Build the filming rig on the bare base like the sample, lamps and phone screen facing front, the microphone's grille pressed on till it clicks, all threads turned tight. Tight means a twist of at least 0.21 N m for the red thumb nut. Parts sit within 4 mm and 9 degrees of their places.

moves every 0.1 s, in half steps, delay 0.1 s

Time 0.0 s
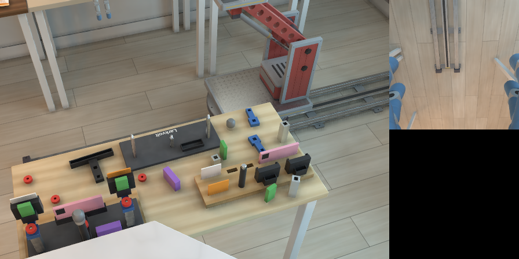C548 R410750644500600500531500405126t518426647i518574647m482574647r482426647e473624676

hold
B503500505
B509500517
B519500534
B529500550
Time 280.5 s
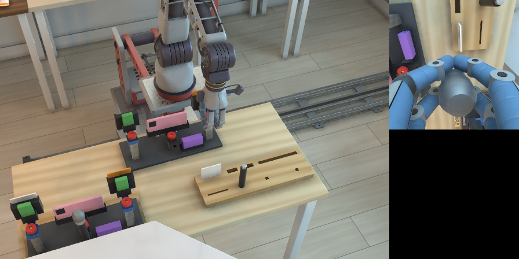C548 R507763500493599491529493404000t519494647i518505646m482506647r482495647e485670595

R395510570494500508500
R413518558495500506500
R434526544496500505500
R462532526
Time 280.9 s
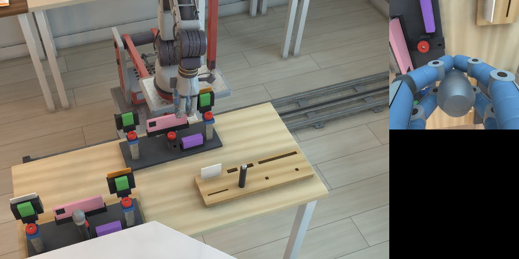C548 R488765513489598486529490405000t519494647i518505646m482506647r482495647e481669610

R483532512500500503500
R496522502
R500510500
R501502498
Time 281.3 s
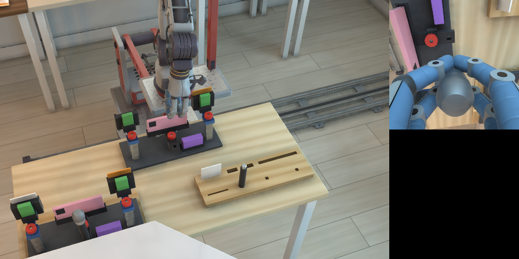C548 R484771516488598486529490405000t519494647i518505646m482506647r482495647e481669610

hold
hold
R511502493
R527506483501500498500
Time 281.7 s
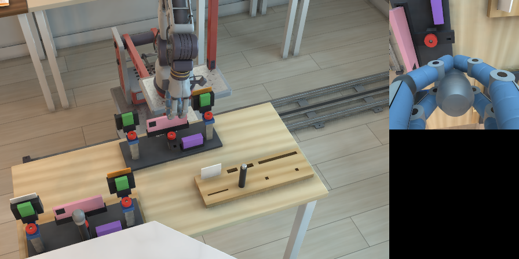C548 R484771516488598486529490405000t519494647i518505646m482506647r482495647e481669609

R545512469502500497500
R561516459502500497500
R573520451505500497500
R579520446507500495500
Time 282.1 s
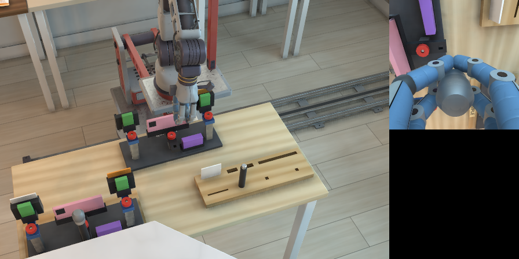C548 R494773509489599488529491405000t519494647i518505646m482506647r482495647e484669598

R581522444508500493500
R582520445506500492500
R582522445506500492500
R582520445506502492500
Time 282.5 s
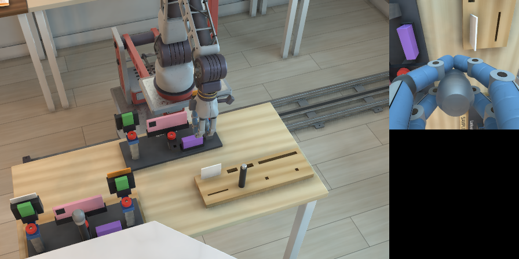C548 R511777498493600493528495404000t519494647i518505646m482506647r482495647e490673581

R581522444508500493500
R582520445506500492500
R579522446505500494500
R577520449504500495500
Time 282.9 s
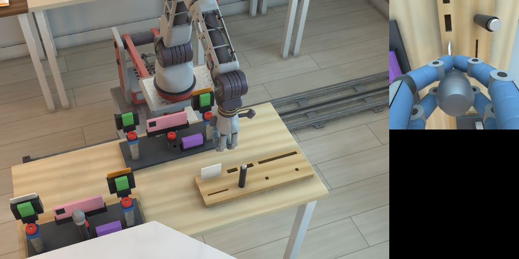C548 R527782487498600498528499404000t519494647i518505646m482506647r482495647e499679566

R563518456502500497500
R549514467502500497500
R528516481
R511520493
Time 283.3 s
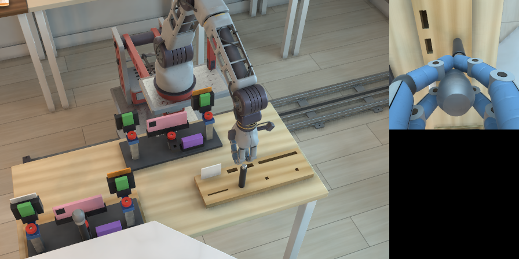C548 R539785479500600500528501404000t519494647i518505646m482506647r482495647e505684557

R500514500
hold
R500500500
hold
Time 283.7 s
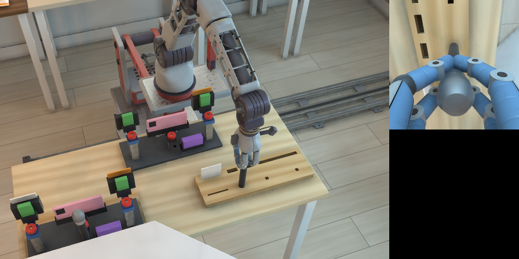C548 R540788478500600500528500404000t519494647i518505646m482506647r482495647e505685557

hold
R500502500
R502508501
R502512501
R502512501
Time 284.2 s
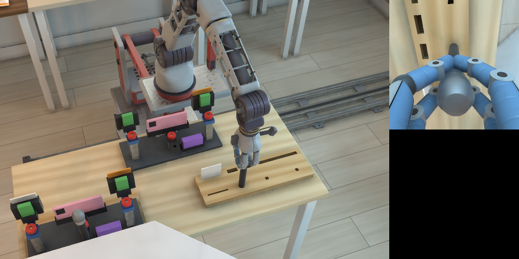C548 R540789479500600500528500404000t519494647i518505646m482506647r482495647e505685557

R500510500
R500512500
R500512500
R500512500
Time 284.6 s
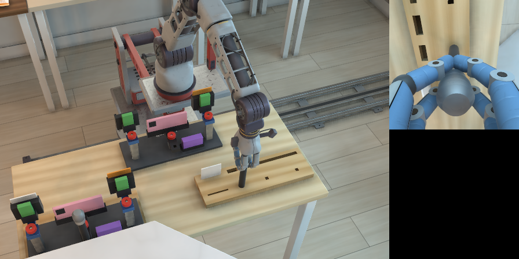C548 R540791479500600500528500404000t519494647i518505646m482506647r482495647e505686556

R500512500
R500514500
R500512500
R500512500
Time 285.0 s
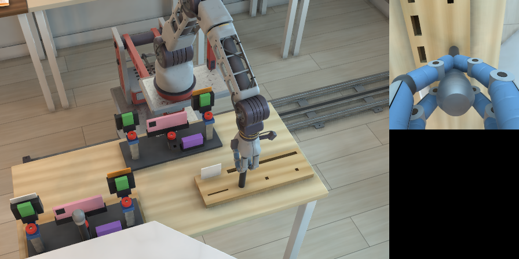C548 R540794479500600500528500404000t519494647i518505646m482506647r482495647e506686555

R500512500
R500512500
R498510499
R498510499
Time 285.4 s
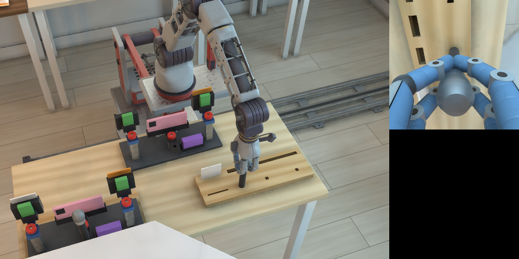C548 R540796479500600500528500404000t519494647i518505646m482506647r482495647e506687554

R498510499
R500508500
hold
hold
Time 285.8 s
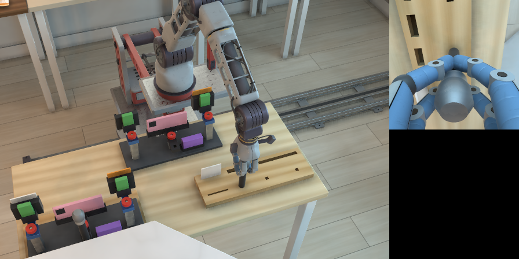C548 R540798478500600500528500404000t519494647i518505646m482506647r482495647e506687553

hold
R500502500t500506497i500491496m500489495r500510496
R500506500t500500498i500498497m500497497r500503497
R500510500t500491500i500509500m500508499r500491499
R500512500t500486500i500515501m500515500r500485500
R500512500
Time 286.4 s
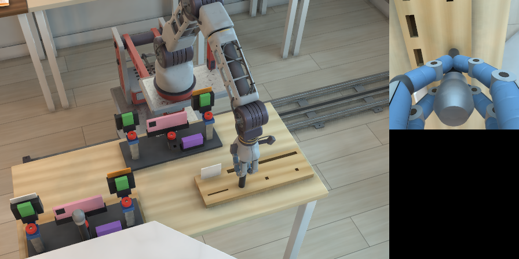C548 R540799478500600500528500404004t519489646i518509646m482509646r482491646e507688553

R500512500
R500514500i500504500
R500514500
R500512500
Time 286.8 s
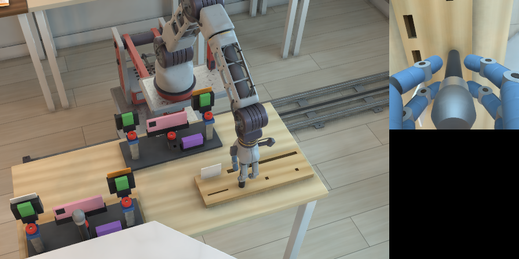C548 R540802478500600500528500404025t519479646i518520647m482521647r482479647e507689552

R500512500
R500512500
R500512500
R500510500
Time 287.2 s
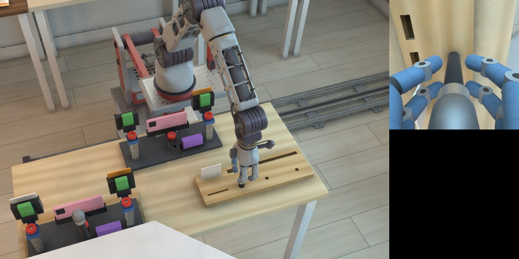C548 R540804478500600500528500404026t519479646i518521647m482521647r482479647e508689551

R500510500
R500510500
R500510500
R500510500
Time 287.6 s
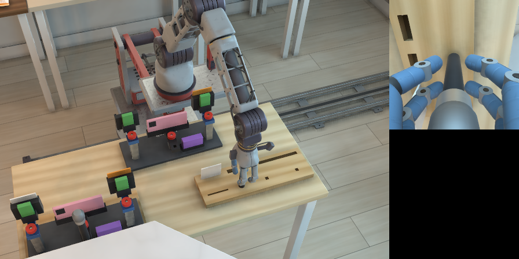C548 R540806478500600500528500404026t519479646i518521647m482521647r482479647e508690550

R500510500
R500510500
hold
R500500500
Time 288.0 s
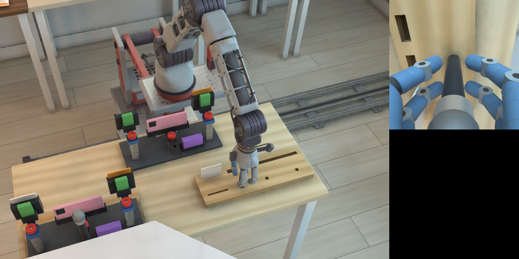C548 R540808478500600500528500404026t519479646i518521647m482521647r482479647e508690549

hold
hold
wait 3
R500502500
R500508500
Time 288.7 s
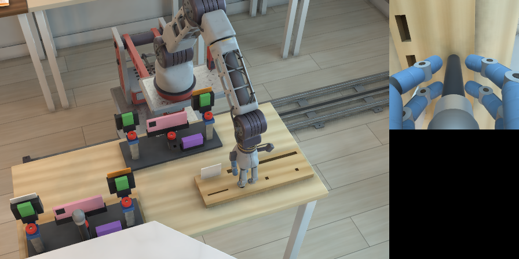C548 R540807478500600500528500404026t519479646i518521647m482521647r482479647e508690550

R500512500
R500518500
R500522500
R499528502
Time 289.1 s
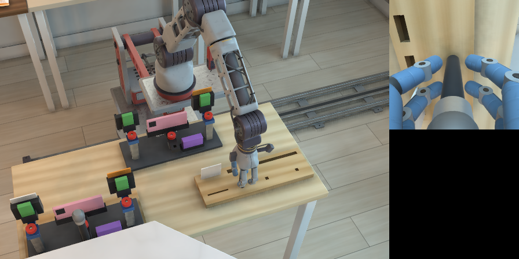C548 R540808478500600499528499404026t519479646i518521647m482521647r482479647e508691549

R499532502
R498536503
R498538503
R498540503503500500500
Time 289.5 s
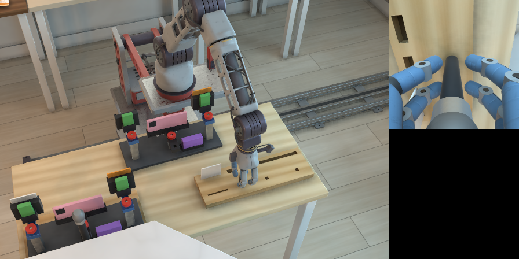C548 R540808478500600499528499404026t519479646i518521647m482521647r482479647e508691549

hold
hold
R499510502502500501500t500498500i500501500m500502500r500498500
R498512503504500501500i500502500
